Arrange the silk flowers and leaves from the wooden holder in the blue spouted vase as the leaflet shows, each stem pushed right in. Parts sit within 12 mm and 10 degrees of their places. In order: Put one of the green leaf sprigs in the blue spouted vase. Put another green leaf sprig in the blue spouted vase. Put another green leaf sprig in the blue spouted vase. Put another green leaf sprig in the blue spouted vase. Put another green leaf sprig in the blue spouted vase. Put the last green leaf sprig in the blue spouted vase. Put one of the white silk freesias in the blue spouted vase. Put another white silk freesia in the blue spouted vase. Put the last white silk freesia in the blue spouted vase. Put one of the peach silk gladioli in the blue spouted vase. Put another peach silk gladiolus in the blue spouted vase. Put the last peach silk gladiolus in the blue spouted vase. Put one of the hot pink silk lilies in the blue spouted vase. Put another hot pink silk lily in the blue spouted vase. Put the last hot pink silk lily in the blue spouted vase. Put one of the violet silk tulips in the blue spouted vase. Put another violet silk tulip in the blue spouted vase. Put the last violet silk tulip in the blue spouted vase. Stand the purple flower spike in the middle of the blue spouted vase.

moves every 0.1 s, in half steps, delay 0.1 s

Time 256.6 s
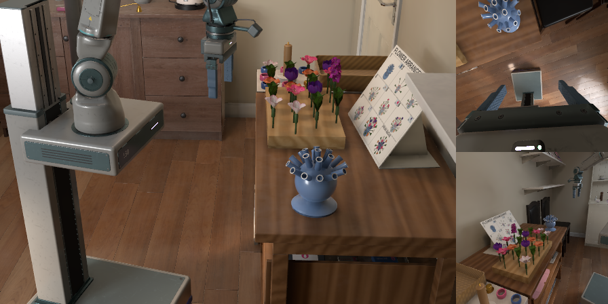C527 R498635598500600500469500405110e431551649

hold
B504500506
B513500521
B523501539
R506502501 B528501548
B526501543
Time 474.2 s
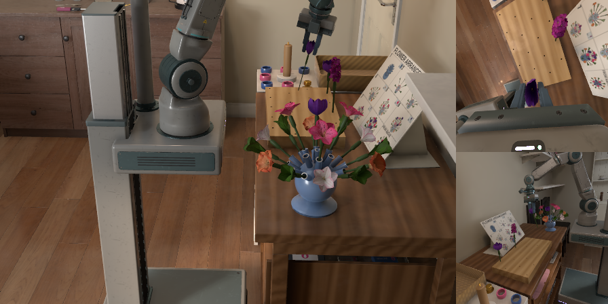C527 R568648713485597520592521466024e505556665

R502454396480540522500
R502454396479544519500
R500456395477544516500
R499456394479544513500
R500458395478546510500
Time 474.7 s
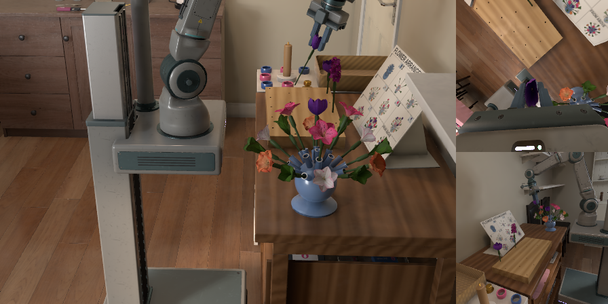C527 R568636685474596511569526433024e502554659

R503460394479546508500
R503462394481544505500
R502466392480544500500
R502468392481544498500
R504472392482544496500
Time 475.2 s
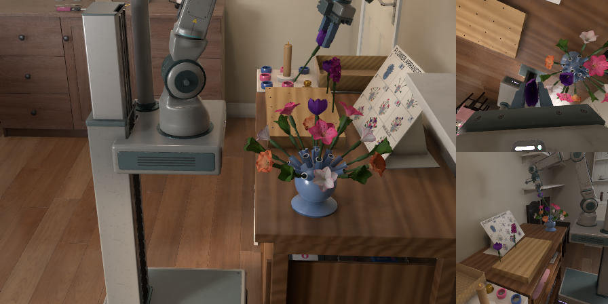C527 R568625657473596505534515407024e498552654

R506478391483544495500
R510486388486544492500
R514492388487544490500
R520504391490544489500
R525516395491546490500
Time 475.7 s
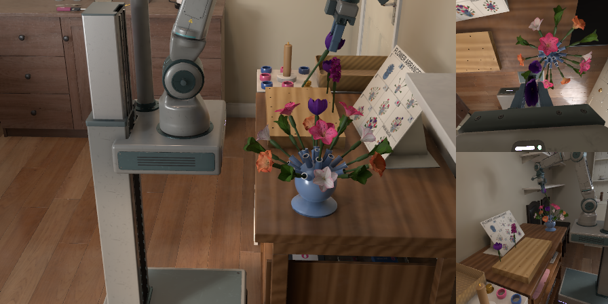C527 R570620628480598502494501400024e498552649

R529530399494544489500
R536544404496542489500
R539558412498536490500
R538568423497530492500
R535578437499520493500e558528482
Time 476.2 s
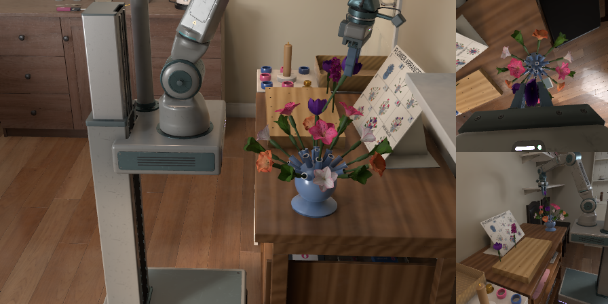C527 R578629602489599504456499410024e509556643

R528582451498514495500
R517572472
R506554487499502497500
R499528497
hold
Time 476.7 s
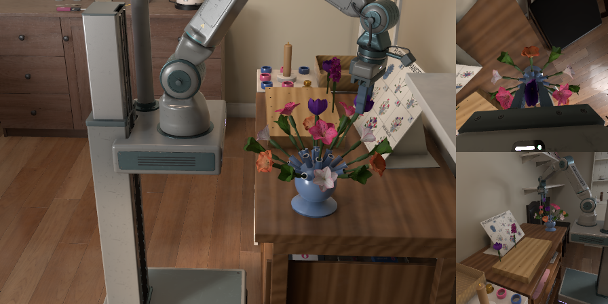C527 R584647591493600503446499416024e521562639

hold
hold
hold
R493510510
R486522518
R486526516
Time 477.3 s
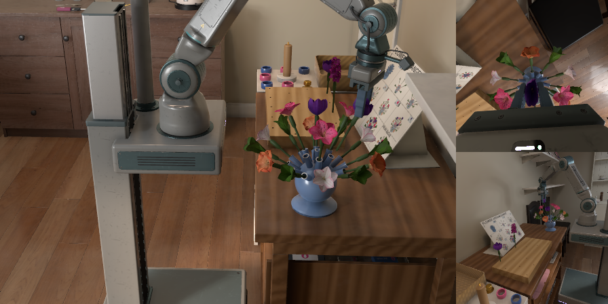C527 R583649592494600504446500416024e520562639

R493526506
R494526504
R491528505
R488528508
R488528508
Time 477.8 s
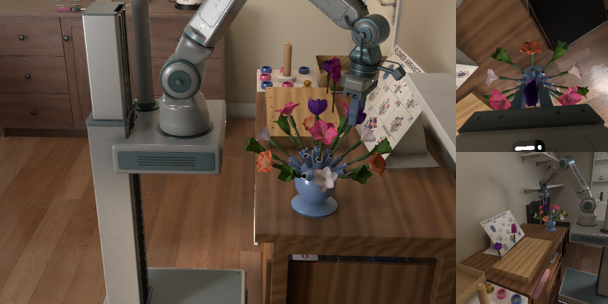C527 R581657594494600504446500416024e520562640

R489526506
R491522505
R495512502
R497504501
hold
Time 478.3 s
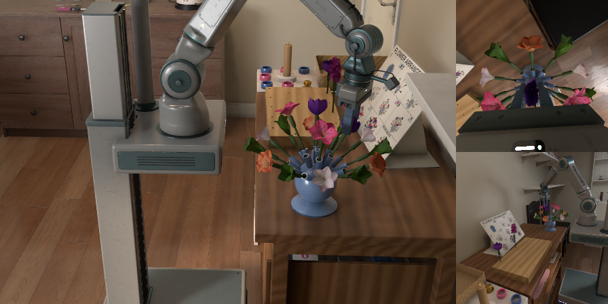C527 R578662596494600503446500416024e520562640

hold
R500502500502500501540
R500502500502500501540
R499502502500500500540
R500500500500500500511
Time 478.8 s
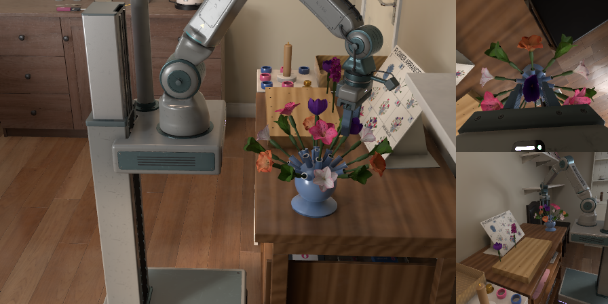C527 R578663596494600504446500416057e520562640

hold
hold
hold
hold
R505476498
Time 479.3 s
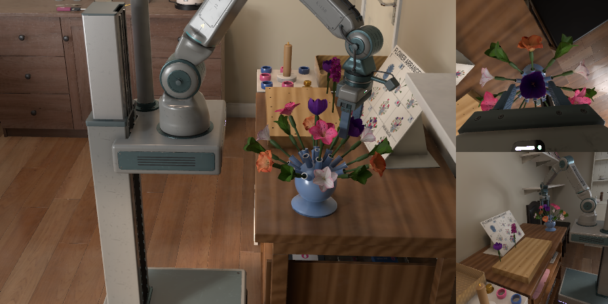C527 R578663596494600504446500416068e520562640

R511452494
R513436495
R514436502
R519442532
R520454564499500502500
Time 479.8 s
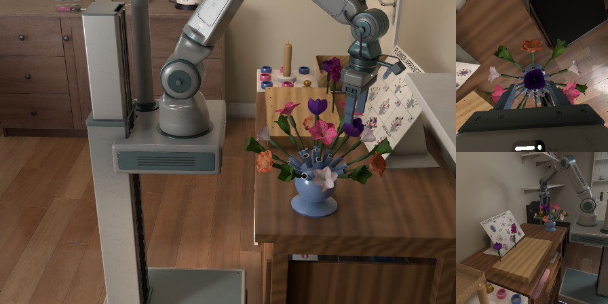C527 R581651595494600504446500416068e518561641

R522466588499496502500
R523476602499492502500
R520484607499488502500
R520486609499484502500
R517490610502478501500
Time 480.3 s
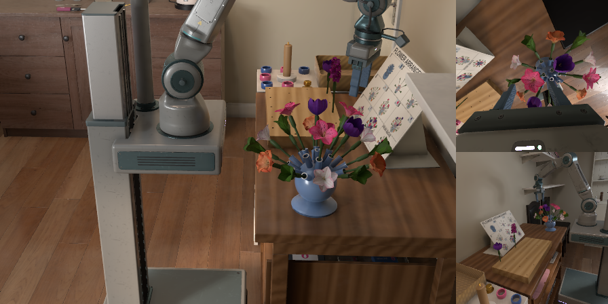C527 R587642618493600503451499413068e513558648

R515494609504474500500
R515496609504470500500
R515496609503470497500
R514498611504470495500
R512500610505468493500
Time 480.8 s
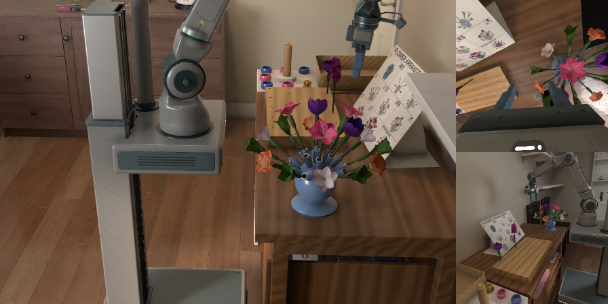C527 R591641647492600503473501404068e512557655

R511502610505468493500
R510504611505470493500
R510504611506470492500
R508506611506470492500e503508532
R506510610506470492500
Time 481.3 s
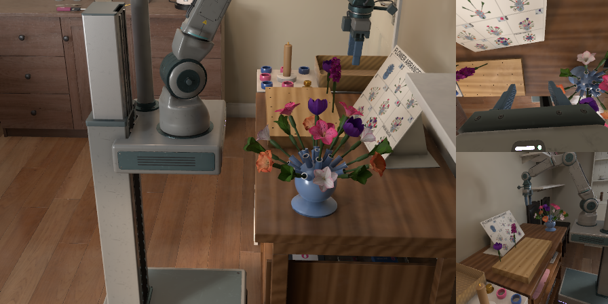C527 R594641676497600505501505400068e512558662

R505510612505468489500
R505510612506468487500
R504514611505470489500
R504516611503470488500
R504516611504470486500
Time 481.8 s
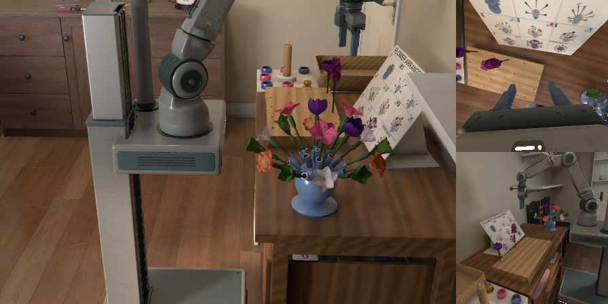C527 R596644706504599510530508405068e514561671

R502518610505470485500
R502520608505470485500
R502522610505474485500
R500526609505478485500
R501528607505482485500
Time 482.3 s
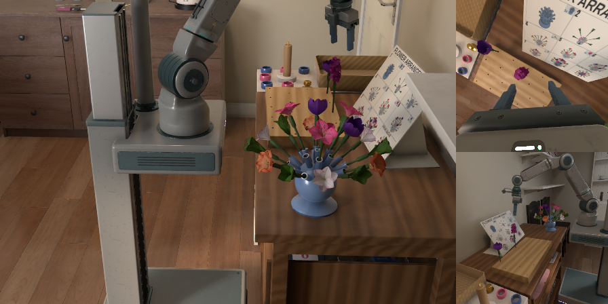C527 R597649735514598515555505417068e518566681

R501528607504486486500
R499532607503492488500
R497536606505496489500
R499540602506500492500
R499542600505500493500
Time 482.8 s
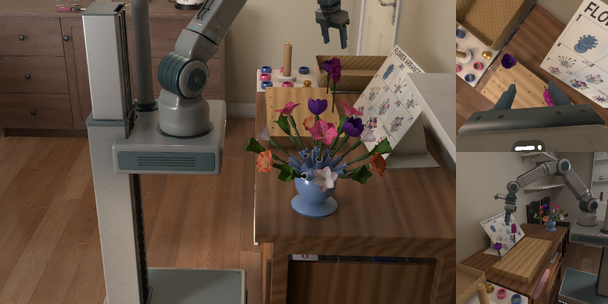C527 R597658763523595520564501423068e521576695

R498550593
R498554584
R500548559
R503538534
R502522514
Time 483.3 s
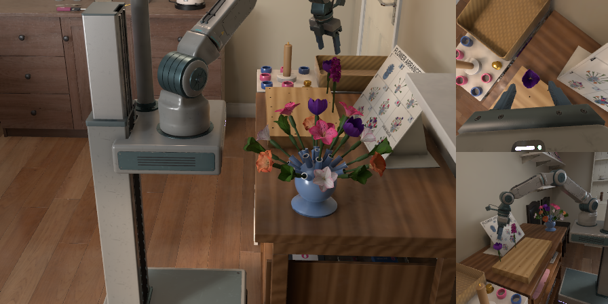C527 R596670786525594521564500423068e524592711

hold
R500500500501500498500
hold
hold
hold
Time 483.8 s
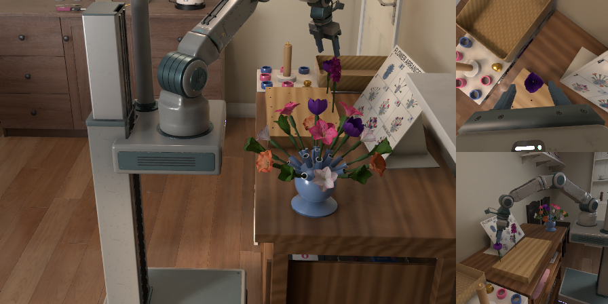C527 R597673788526594522564500423068e525594712

R503522499
R506546501
R509560504
R510556507
R507548505
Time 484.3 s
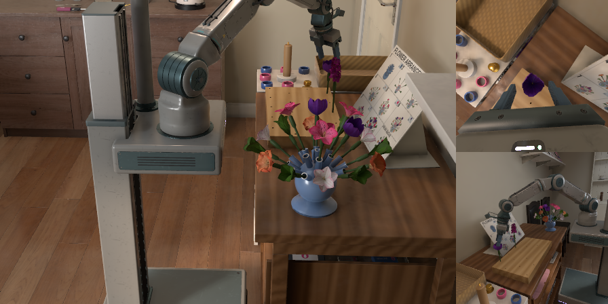C527 R598681789526594522564500423068e527598714

R505538502
R502522501
hold
hold
R500498500
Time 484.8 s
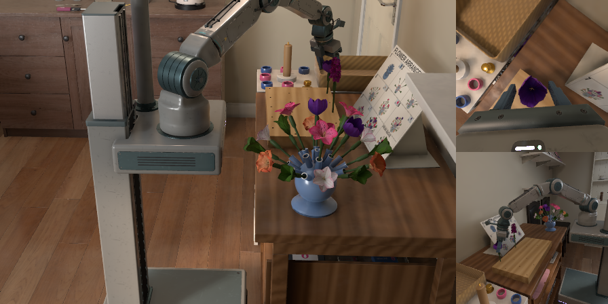C527 R599689790526594522564500423068e528603715

R500498500500500500460
R500500500500500500460
R500500500500500500460
R501500498500500500490
R500500500500500500490
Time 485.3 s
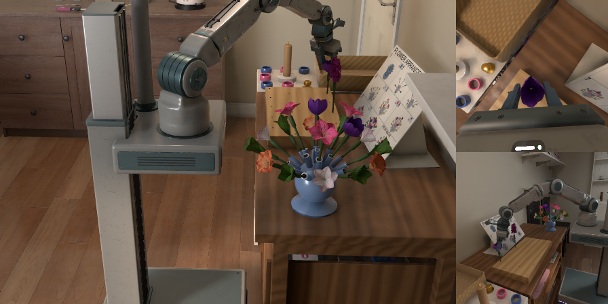C527 R599689790526594522564500423044e528603715

R500500500500500500490
R500500500500500500490
R501500498500500500490
R500500500502500501490
R500500500502500501490
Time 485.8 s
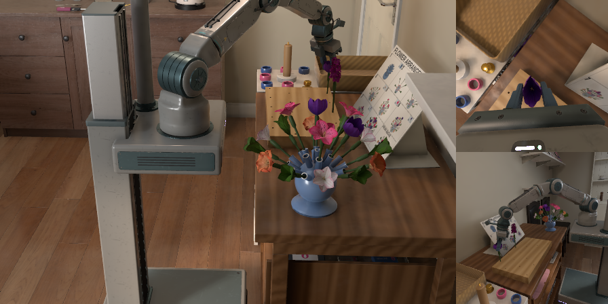C527 R599689790526594522564500423034e528603715

R500498500500500500490
R500498500500500500490
R500500500500500500490
R501500498500500500490
R500500500500500500490
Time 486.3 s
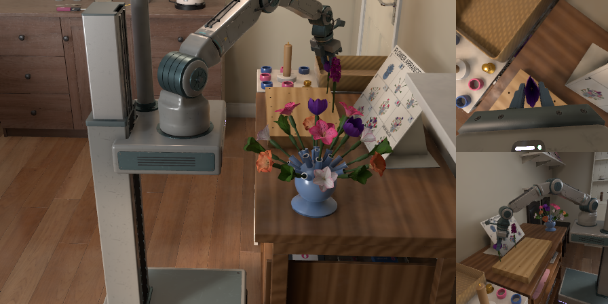C527 R599689790526594522564500423026e529603715

R500494500500500500490
R500474500500500500490
R499450497
R497436492
R495432482499502502500
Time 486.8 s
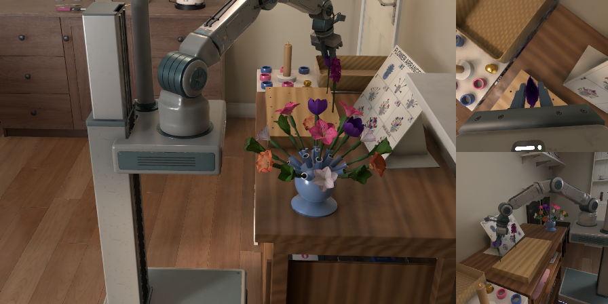C527 R599682789526594522564500423024e528601714

R484432458501506503500e474434471
R473434431503510503500
R466438413505514504500
R468444405504520506500
R469450403504528511500
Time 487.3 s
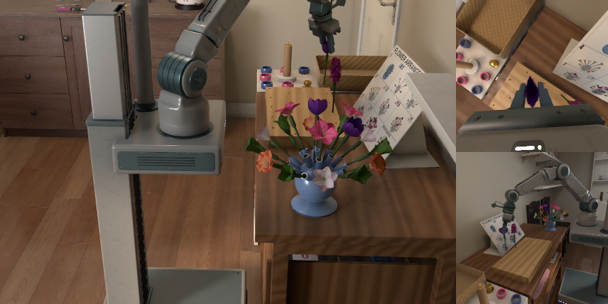C527 R593665774526594523557504418024e521582704

R467450402507536514500
R466452400509544515500
R466454398510548517500
R467456400509552519500
R470456399508556521500
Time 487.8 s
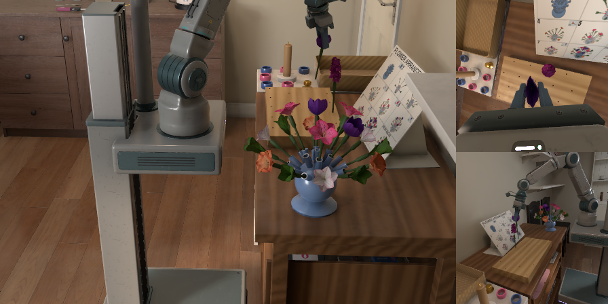C527 R584653748522595522523517404024e509564687

R469456397506558520500
R469456397506558520500
R471456398506560520500
R474458396507560518500
R474458395505558518500
